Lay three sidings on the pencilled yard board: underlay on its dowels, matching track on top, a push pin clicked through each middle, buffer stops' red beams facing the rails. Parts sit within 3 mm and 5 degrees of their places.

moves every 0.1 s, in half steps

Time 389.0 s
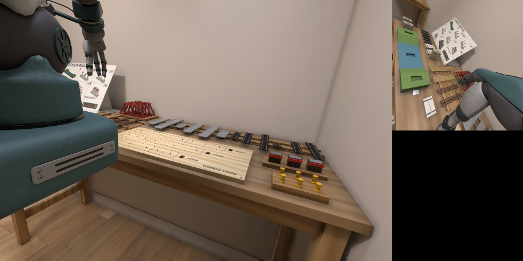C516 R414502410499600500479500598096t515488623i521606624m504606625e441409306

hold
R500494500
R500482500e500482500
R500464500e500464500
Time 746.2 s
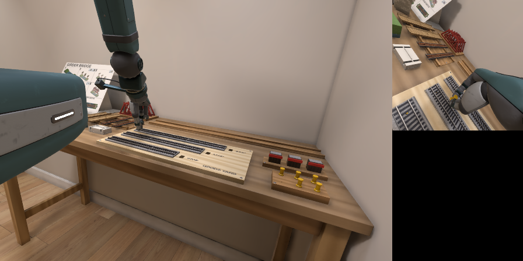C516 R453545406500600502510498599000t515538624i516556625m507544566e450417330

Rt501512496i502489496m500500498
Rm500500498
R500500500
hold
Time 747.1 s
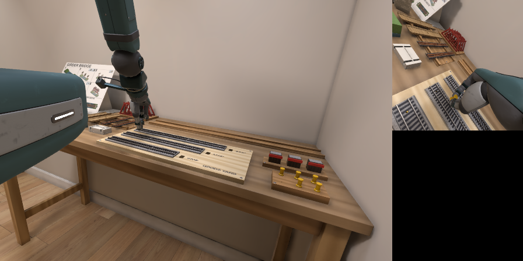C516 R453545405499600502511498599000t515539624i516556625m507545564e450417330

R495506494503502503500
R495506494504504502500
R495504494506504503500
R496504496
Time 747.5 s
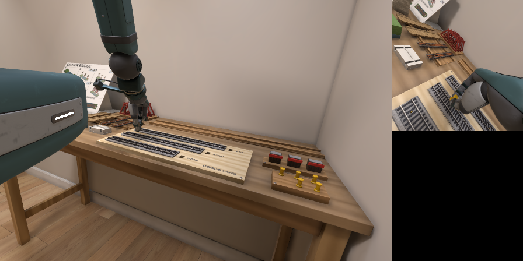C516 R452546404498600505513496599000t515539624i516556625m507545564e450418330

R496504496504502502500
R496506496504502502500
hold
R500504497
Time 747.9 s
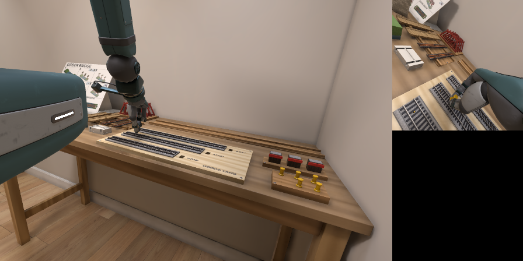C516 R451547404497600507514494599000t515539624i516556625m507545564e449418331

R501504499
R500510500
R500514500
R500516500t503511496m500501499
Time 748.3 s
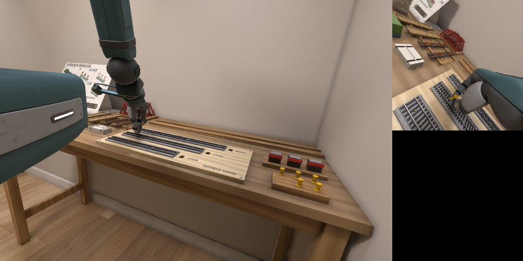C516 R452549404497600507514494599000t515539623i516556625m507545564e449419332

R501516499
hold
hold
R499504499
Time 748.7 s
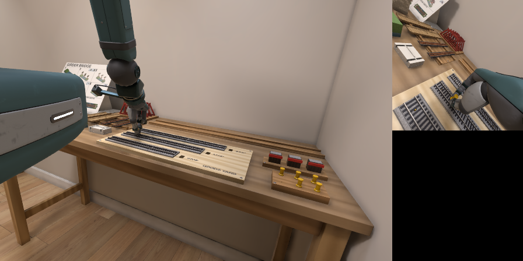C516 R452549404497600507514493599000t515539623i516556625m507546563e450420332

R499498499
R500498500
hold
hold
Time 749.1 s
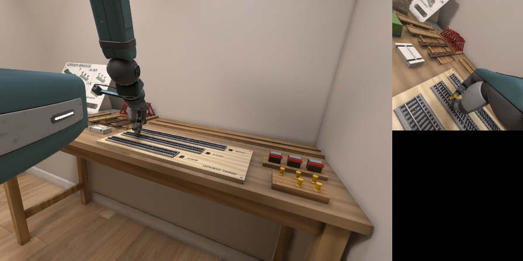C516 R452549403497600507514494599000t516539623i516556625m507546563e450419332

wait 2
Rt501506498i501494498
Rt500499500i500499500
Rt500498500i500502500
Rt500496500i499504500
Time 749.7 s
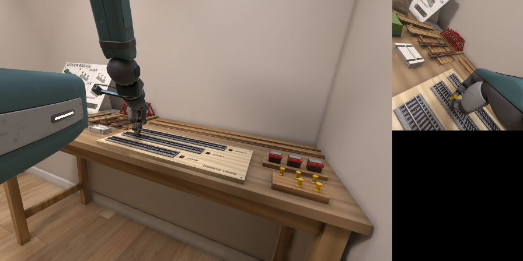C516 R452549404497600507514494599000t516537624i516558626m507546563e450419332

hold
hold
Rt500498500i500502500m500498503
Rt500497501i500502500m500499504
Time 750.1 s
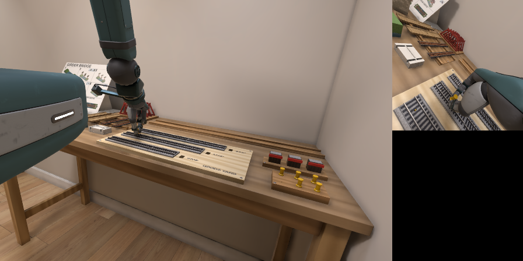C516 R452549404497600507514494599004t516534623i515561625m507545563e450419332

Rm500499507
Rm500500504
Rt500499500m500498505
Rm499499504
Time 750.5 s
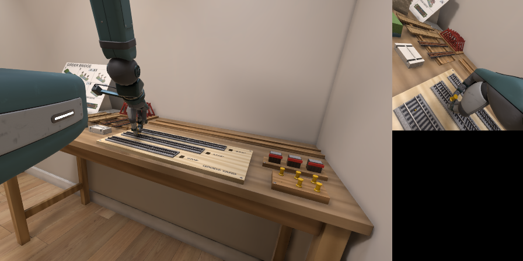C516 R452549404497600507514494599007t515531624i516563625m507544570e450419332

hold
R500492500
R500478500m500501502
R511466498500504500500
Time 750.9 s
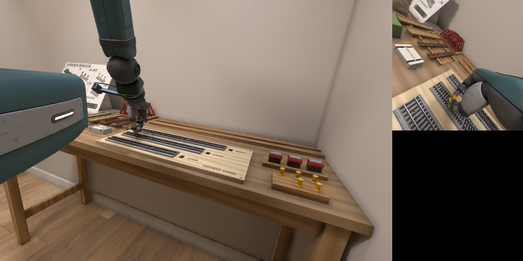C516 R452547404497600507514494599007t515531624i516563625m506543573e449418331

R531462496500508500500
R557468494500512500500
R582482492499516499500
R598492486499520499500
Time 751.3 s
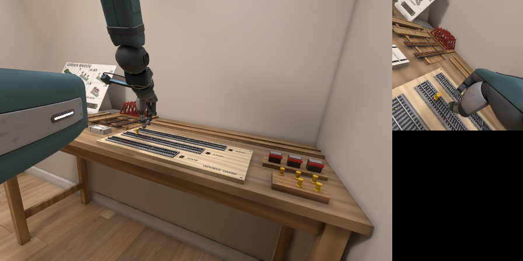C516 R462541402497600507521494598007t515531624i516563625m506544574e454414326

R604498480497522500500
R606498476499522499500
R604498472499520499500
R602498469499520499500
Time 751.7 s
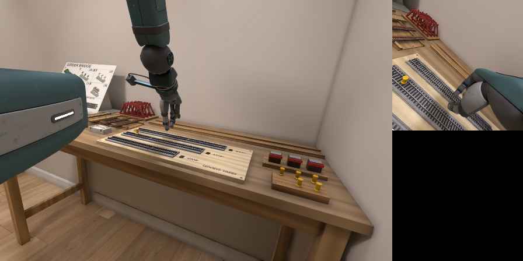C516 R483540398498600506536495593007t515531624i516563625m506544574e462414324

R601498464499520499500
R602500460499522499500t500499500
R601500456497522500500
R597498452497520500500
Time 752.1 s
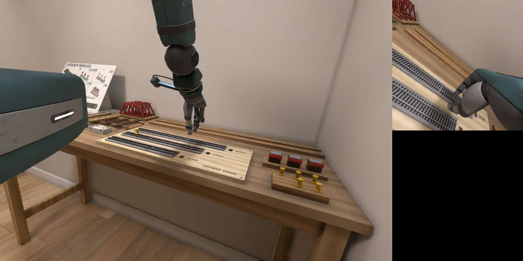C516 R503540390499600505550496587007t515531624i516563625m506544574e471414320

R594498449499520499500
R593498444499520499500
R590500441499520499500
R589498437497520500500
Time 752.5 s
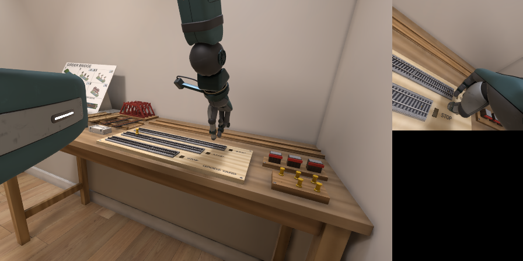C516 R521540380500600504562497579008t515530624i516563625m506544574e478414315

R586498434497522500500
R583498431499522499500
R579500427499520499500
R577500424497520500500
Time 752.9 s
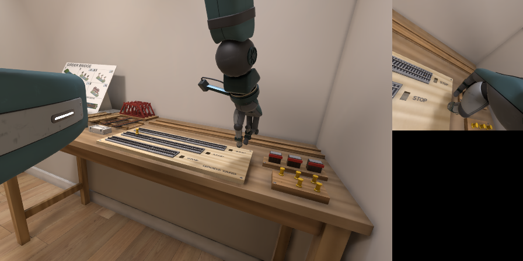C516 R538540366501600503573498569008t515530624i516563625m506544574e485414309

R575498422497520500500
R571498418497522500500
R569498415497522500500
R563498418499520499500
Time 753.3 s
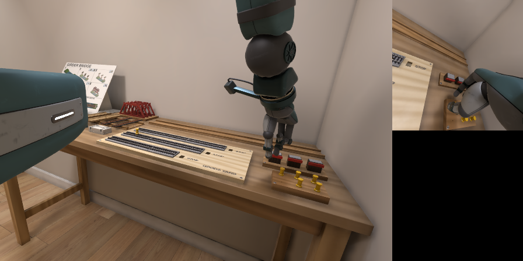C516 R552539350500600501582499557008t515530624i516563625m506544574e491414302

R556498422499518499500
R545500431497516500500
R532500446499512501500
R520500465
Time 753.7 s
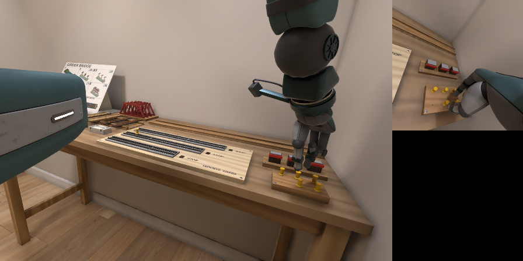C516 R561539337500600500588500547008t515530624i516563625m506544574e495414296

hold
R505498493500500500500
hold
hold
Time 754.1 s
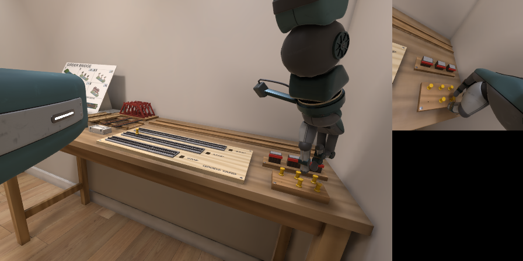C516 R562539335500600500589500546008t515530624i516563625m506544574e495413295

R500500500500500500500
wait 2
R498518510500498500500
R495534518500496500500
R495542518
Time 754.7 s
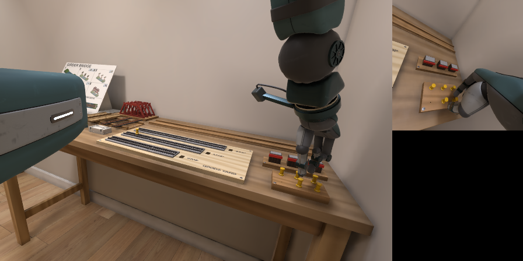C516 R562543336500600500588500548008t515530624i516563625m506544574e497416297

R498536510
R498526504
R499518501
R500512500
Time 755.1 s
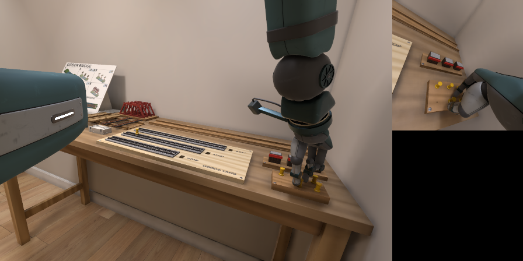C516 R562548338500600500588500548008t515530624i516563625m506544574e500420299

R500508500
R500504500
hold
Rt500504500i500495500
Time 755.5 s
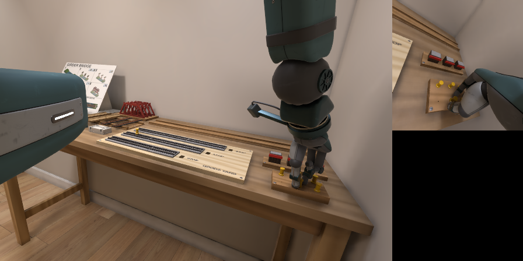C516 R562550338500600500588500548008t515530624i516563625m506544574e500420300

hold
Rt500504500i501495500
Rt500504500i501494500
Rt500504500i501495500
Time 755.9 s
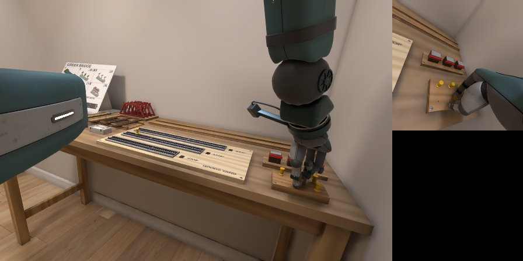C516 R562550338500600500588500548001t515535624i516557626m506544574e500420300

Ri500494500
Rt500502499i500496498
Rt500507497i501491496m500500498
Rt501513495i502487494m500500497
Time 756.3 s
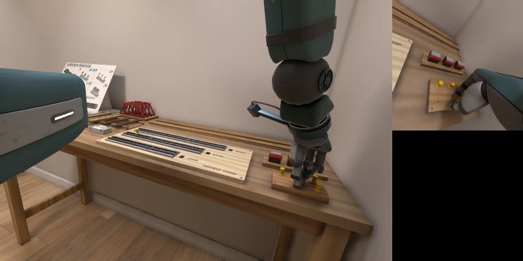C516 R562550338500600500588500548000t515535624i516555626m506544574e500420300

Ri502488495
Rm500500497
Rm500500497
Rm500500497
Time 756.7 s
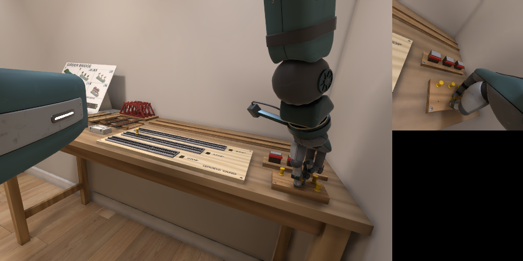C516 R562550338500600500588500548000t515536624i516554625m506544570e500420300

Rm500500497
hold
Rm500500497
R500494500
R500486500m500500497
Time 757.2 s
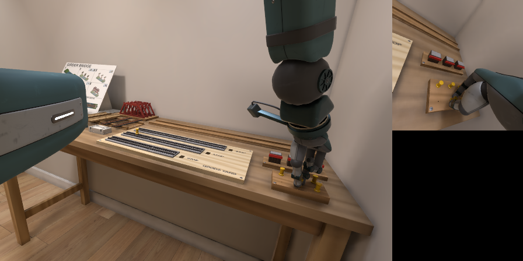C516 R562549338500600500588500548000t515536624i516554625m506544566e500420300

R499474499
R496466501500498500500
R487456515500496500500t502512496m500501498
R473454533500492500500
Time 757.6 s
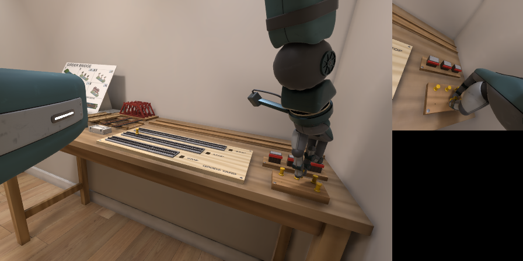C516 R561543339500600500587500549000t515536624i516554625m506544564e496416298

R453468552500486500500
R436486567500480500500
R428498575500478500500
R423500573500478500500
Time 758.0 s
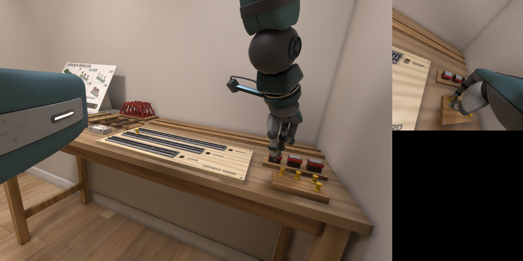C516 R549538351500600500580500560000t515536624i516554625m506545563e489412302

R418500570500478500500
R415500567500478500500
R411500563500478500500
R408498560500478500500
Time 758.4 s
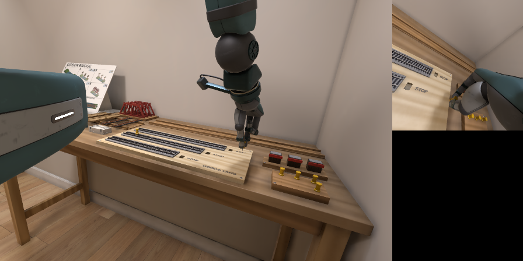C516 R533539364501600500570500572000t515536624i516554625m506545563e482411308

R406498557501478501500
R404500553501478501500
R403500548500476500500
R400500546499476501500
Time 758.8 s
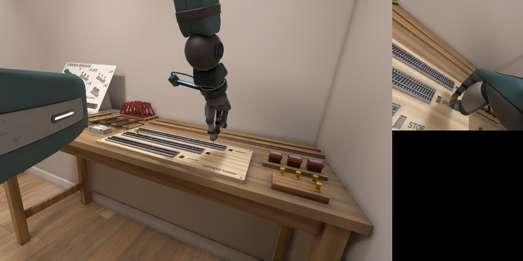C516 R514538375501600500557499582000t515536624i516554625m506545563e475410312

R398498540499476501500
R397498535501478501500
R395498531501478501500
R394500527501476501500
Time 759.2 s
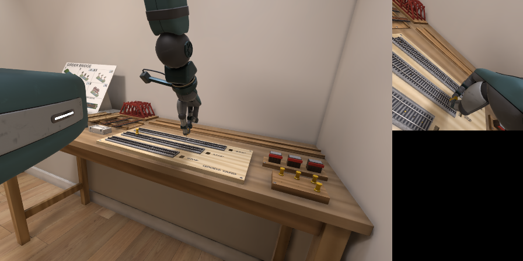C516 R493538382500600500543500590000t515536624i516554625m506545563e466409315

R393500523500476500500
R390500517500476500500
R392498513500476500500
R392498507500476500500
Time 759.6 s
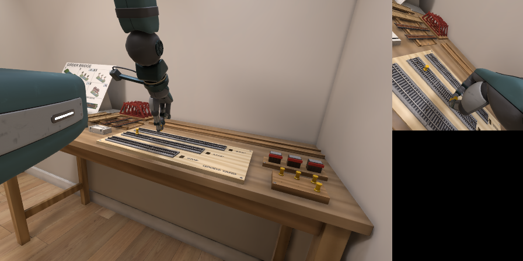C516 R472538385501600500526500597000t515536624i516554625m506545563e457408317

R395502501500476500500
R404508499501478501500
R434520499500486503500t503512497
R465530500499494501500
